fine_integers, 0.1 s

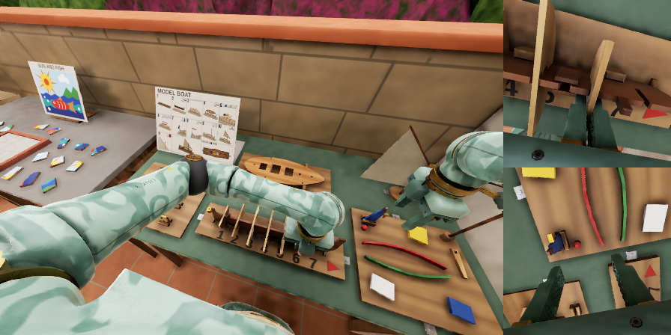R 453 -295 169, 0 0 -100, -100 -2 0, 55. L 338 -65 49, -1 -1 -100, 2 -100 1, 4. Base. Head 17 47. Camera 139 23 570, 65 20 -73, 29 -96 0
45312,-29487,16906,-22410,22002,-46,5482,33763,-6453,4852,31278,329,-98,428,0,0,0,2989,8241

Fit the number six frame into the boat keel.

45328,-29483,16900,-22411,22003,-45,5482,33893,-6437,4311,31277,349,-65,28,19,-6,4,2989,8241
